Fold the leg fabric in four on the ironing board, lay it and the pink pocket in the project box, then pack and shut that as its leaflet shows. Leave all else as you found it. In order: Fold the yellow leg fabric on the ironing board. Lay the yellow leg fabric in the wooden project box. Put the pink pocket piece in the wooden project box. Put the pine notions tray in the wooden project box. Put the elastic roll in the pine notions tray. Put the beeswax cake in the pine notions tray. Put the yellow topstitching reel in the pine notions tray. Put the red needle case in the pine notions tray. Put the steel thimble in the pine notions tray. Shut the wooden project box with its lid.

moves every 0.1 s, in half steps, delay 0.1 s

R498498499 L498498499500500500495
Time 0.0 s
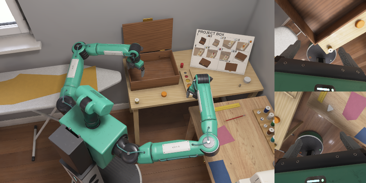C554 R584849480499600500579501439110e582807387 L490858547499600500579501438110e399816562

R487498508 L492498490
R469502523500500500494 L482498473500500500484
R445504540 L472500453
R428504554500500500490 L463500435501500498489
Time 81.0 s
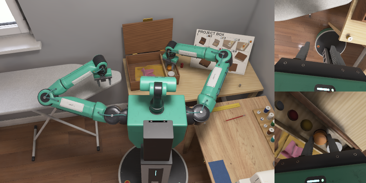C554 R553885580500600500585500448038e629809531 L440845512500600500599500515060e362819471

R502510497500500500508
hold
R501500498
hold
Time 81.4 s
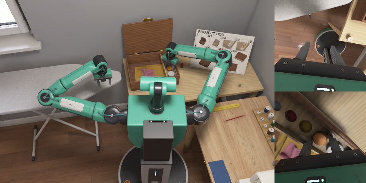C554 R553887580500600500585499448046e629810531 L440845512500600500599500515060e362819471

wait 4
R502478497
R501454496
R494434491
R487428481e494462491
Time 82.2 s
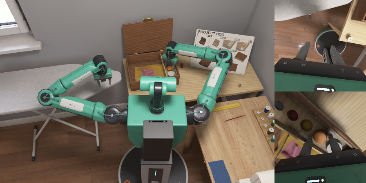C554 R552881580500600500585499448046e630807530 L440845512500600500599500515060e362819471

R464442457e486464495
R444460434502498501500e478468499
R433478421e469476505
R430488419500496500503e464478509
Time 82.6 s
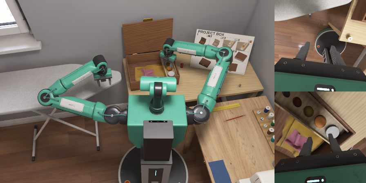C554 R544871570500600501586500449046e626799530 L440845512500600500599500515060e362819471

R428494418e456482513
R431496417499496502503e454484514
R431498417
R430502419499498502503
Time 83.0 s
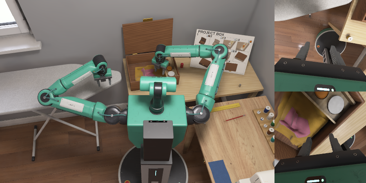C554 R529870553500600500587500451050e616795532 L439845512500600500599500515060e362819471

R428506418500498500500
R427512419502496501500
R428518422e422492514
R429526423499496502504e418496513
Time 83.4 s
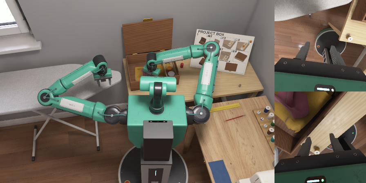C554 R513872536500600501588500453053e601793536 L439845512500600500599500515060e362819471

R430530426
R431532427
R433532431500498500500
R438532435
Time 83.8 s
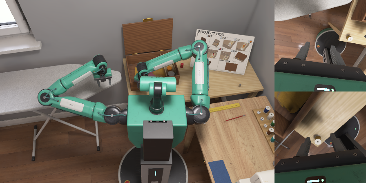C554 R498878522500600500589500454057e582794538 L440845512500600500599500515060e362819471

R452524449502498501500
R468516465500498503500
R485506482
hold
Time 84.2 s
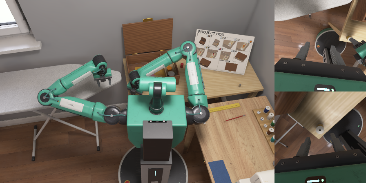C554 R489883512500600501589500455057e572795538 L439845512500600500599500515060e362818472

R501498498500500500500
hold
R503502500
R508516506
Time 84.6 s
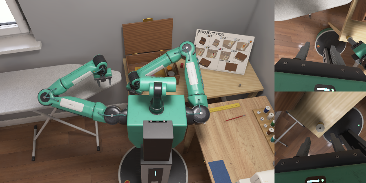C554 R489883512500600500590500455057e572795538 L440845512500600500599500515060e362818471

R512530511e503514507
R512540511500498500500e500520507
R509544509e494524508
R505548503e491528509
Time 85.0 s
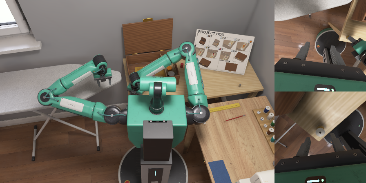C554 R490890514500600500590500456057e572799539 L440845512500600500599500515060e362819471

R503544500500500500500e487526508
R502538497e488524506
R501530498500500500467e489518505
R501518498
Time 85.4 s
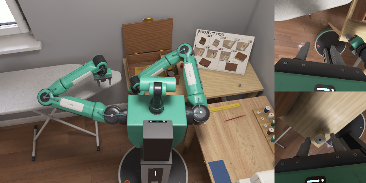C554 R491899515500600500590500456057e570804541 L440845512500600500599500515060e362818471

R501508498
hold
R501500498500500500493
R501500498500500500493
hold
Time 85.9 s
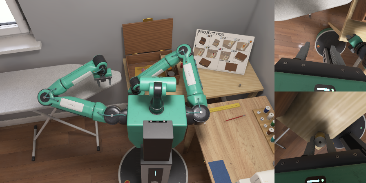C554 R490901515500600500590500456029e569804541 L440845512500600500599500515060e362818471

R502500497500500500504
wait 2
R504478498
R504452501
R514430512
R527420524500498500500
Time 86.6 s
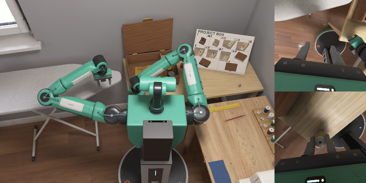C554 R491895515500600500590500456029e573800540 L439845512500600500599500515060e362818471

R544420541500496500500
R557426555500494500500
R563434564500492500500
R567440569500492500500e584484485
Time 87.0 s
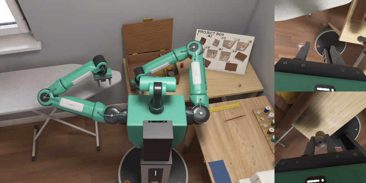C554 R500879525500600500591500459029e590794538 L440845512500600500599500515060e362818471

R567446572501492498500
R567454574501492498500
R567464579501492498500
R569474583500492500500
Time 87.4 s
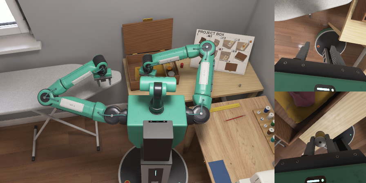C554 R514869540500600500594500465029e607794535 L440845512500600500599500515060e362819471

R568482587500492500500e554512489
R567486589500492500500
R565490588501492498500
R564492589501492498500
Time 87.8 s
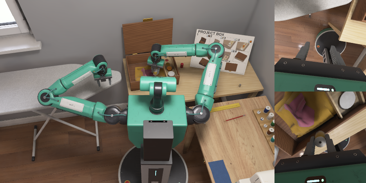C554 R528865559500600499596500471029e617797532 L440845512500600500599500515060e362819471

R564496589501492498500
R564498589502492501500
R565502588502492501500e516522502
R564510587501494498500e508520503
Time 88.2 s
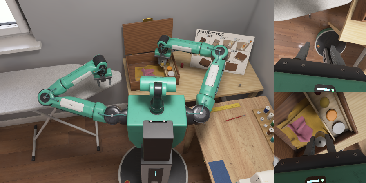C554 R541865578499600499597500477029e623802532 L440845512500600500599500515060e362819471

R553532571501494498500e501526508
R538556551
R522558525
R508546506
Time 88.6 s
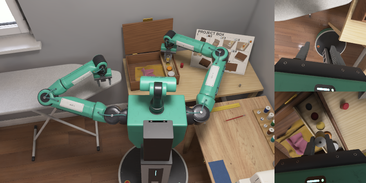C554 R551873592500600499598500480029e623808534 L440845512500600500599500515060e362819471

R501524498
hold
hold
hold
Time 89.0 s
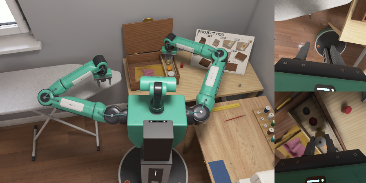C554 R551878592500600500598500480029e623810534 L440845512500600500599500515060e362819471

hold
R500512497
R500526497
R501532498500498500500
R501526498
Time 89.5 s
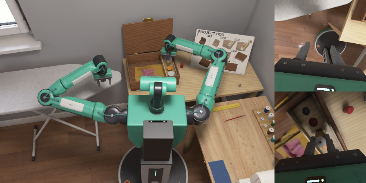C554 R551882592500600500598500480029e623812535 L440845512500600500599500515060e362819471

R501520498
R502514497502500501510
R502510497502500501509
R502504497500500500500
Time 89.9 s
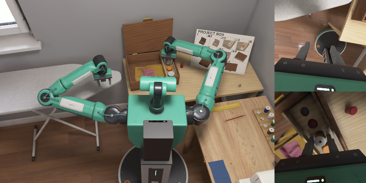C554 R551886592500600501598500480038e623814535 L440845512500600500599500515060e362819471

hold
hold
hold
hold
R501476498
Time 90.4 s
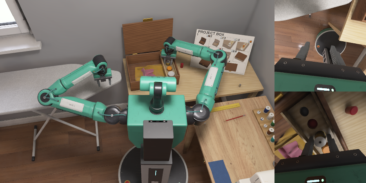C554 R551886592500600500598500480038e623814535 L440845512500600500599500515060e362819471

R503452500500502500500
R510432500500506500500e501466491
R522428501500514500503e506464487
R551444507502534501500e527474480
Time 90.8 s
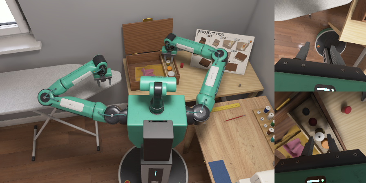C554 R552874592500600500597500476040e624808533 L439845512500600500599500515060e362819471

R583470514502552501505e543486474
R599492516500560500500
R596510516500562500504
R577534512500560500500
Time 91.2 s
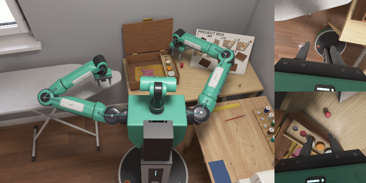C554 R570871596500600500580500440049e634806528 L440845512500600500599500515060e362819471

R553554508500554500500
R529556504500540500500
R512544501500528500500
R504524498500514500500
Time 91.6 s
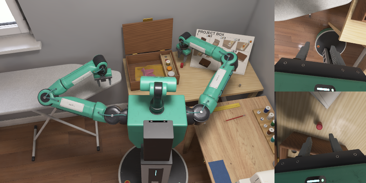C554 R578882597500600500557500418049e637811527 L440845513500600500599500515060e362819471

hold
hold
hold
R507514505
R512530511503500500500
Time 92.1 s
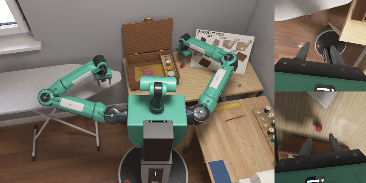C554 R578883597500600500556500417049e637812527 L440845512500600500599500515060e362819471

R513542509
R508542506
R504544501e490516510
R501542498
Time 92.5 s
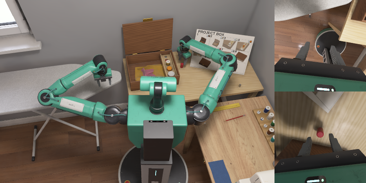C554 R580892599500600501555500417049e637816528 L440845512500600500599500515060e362819471

R501538498
R501530498500500500467
R501518498
hold
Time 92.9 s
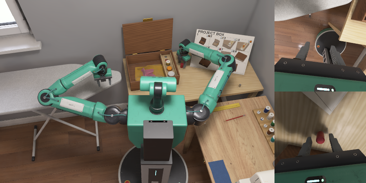C554 R580900599500600501555500417031e636819529 L440845512500600500599500515060e362819471

hold
hold
hold
R501480498500500500490
R501454498500498500500
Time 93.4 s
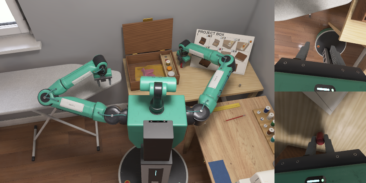C554 R580899599500600500555500417022e636818529 L440845512500600500599500515060e362819471

R493428500500486500500
R483416503500470500500
R474414506500454500500
R470416508500446500500
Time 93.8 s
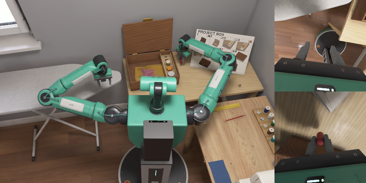C554 R577883600500600501571501429022e635812529 L440845512500600500599500515060e362819471

R465422507498442499500
R461428507498440499500e464474514
R451444504500440500500e459480517
R437462502499440502500e453490521
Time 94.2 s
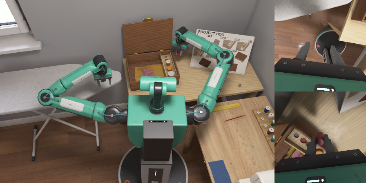C554 R568869602500600500594500465022e629807531 L440845512500600500599500515060e362819471

R427482503499440502500e446498525
R424498500500440500500e443508529
R432522499500450500500e450520526
R448542498500462500500
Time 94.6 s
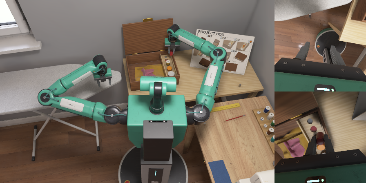C554 R553868603500600500600500506022e618808536 L439845512500600500599500515060e362819471

R472548498500480500500
R491540499
R503522500
R504508498
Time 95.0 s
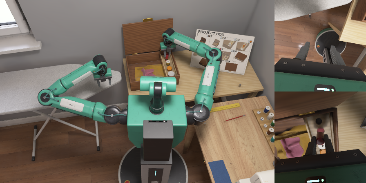C554 R549877603500600500599500515022e616812538 L440845512500600500599500515060e362819471

hold
hold
R501512498
R504526498500498500500
R502532497
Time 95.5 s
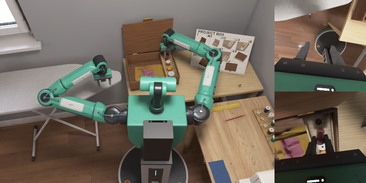C554 R549879603500600500599500515022e616814538 L440845512500600500599500515060e362819471

R502526497
R501520498
R501514498502500501510
R501508498502500501508
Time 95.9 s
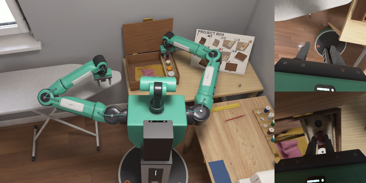C554 R549884603500600500599500515022e616816539 L440845512500600500599500515060e362819471

R504504498
hold
hold
hold
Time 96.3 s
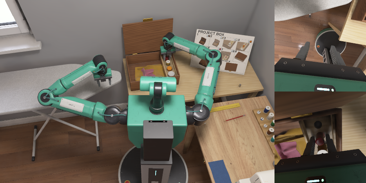C554 R549885603500600500599500515030e616817539 L440845512500600500599500515060e362819471

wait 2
R501476498
R502450497
R510428492500502500500
R526426487500504500500e519462484
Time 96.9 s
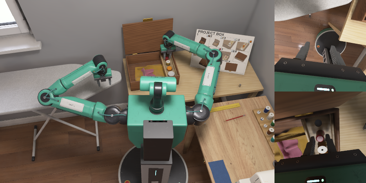C554 R550877602500600500599500515030e617813538 L439845512500600500599500515060e362819471

R557442474502506501500e550464471
R587462463504510501500
R603484458506512502500
R607496456504512501500
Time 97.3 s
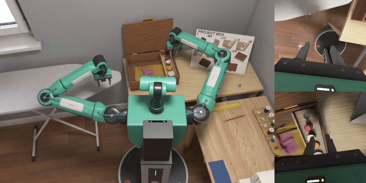C554 R565868596499600503600500509030e632807529 L440845512500600500599500515060e362819471

R605506454504510501500
R603508455504510501503
R603510455504512501500e579506433
R604512456506512499500
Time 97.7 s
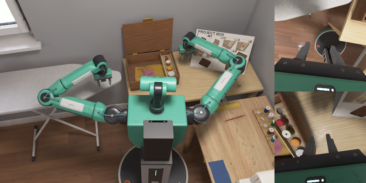C554 R587870587499600507600501501033e651809515 L440845512500600500599500515060e361819471

R603512455504512498500
R603514455504512498503
R603512455504512501500
R605514454504512501500
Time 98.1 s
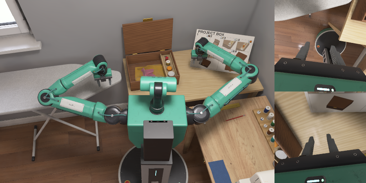C554 R608873578500599511600500492036e666814499 L440845512500600500599500515060e362819471

R604514456506512499500e551522416
R603514455504510498503
R603512455504510498500
R603514455504512498500
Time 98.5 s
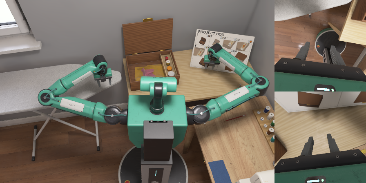C554 R630876569502599514599500484039e676819480 L440845512500600500599500515060e362819471

R603514455506512499500
R603514455506512499504
R603514455504512498500
R603514455504512498500
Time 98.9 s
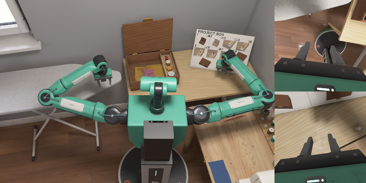C554 R652879559504598518597501476043e681827462 L440845512500600500599500515060e362819471

R602514457504512498500
R602512457507512497500
R599512457505510496500
R590512458504510498500
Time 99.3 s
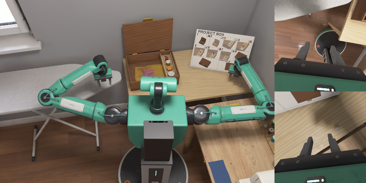C554 R673883550507598521595500468043e683834447 L440845512500600500599500515060e362819471

R572508467504508498500
R548506477503506500500
R522500489
hold
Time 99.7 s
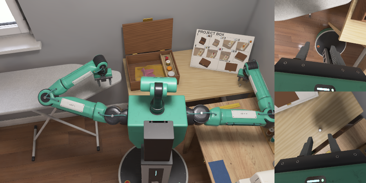C554 R684884546508597522593501464043e683836440 L440845512500600500599500515060e362819471

R498496499
R498498499
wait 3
R496496499
hold
hold
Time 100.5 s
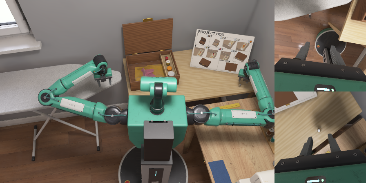C554 R684884546508597522593501464043e683836441 L440845512500600500599500515060e362819471

hold
R499514504501500498500
R500530510
R501544516
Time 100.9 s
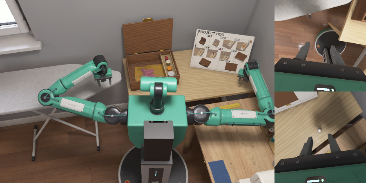C554 R684886547508597522593500464043e683836441 L440845512500600500599500515060e362819471

R501550516501500498500
R500550510
R499542504
R500534500
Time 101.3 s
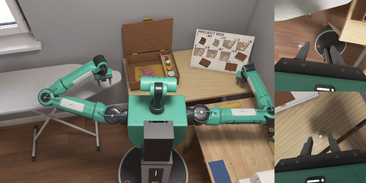C554 R684897550509597523593500464043e683835444 L440845512500600500599500515060e362819471

R500526497500500500467
R500514497
R498504499
hold
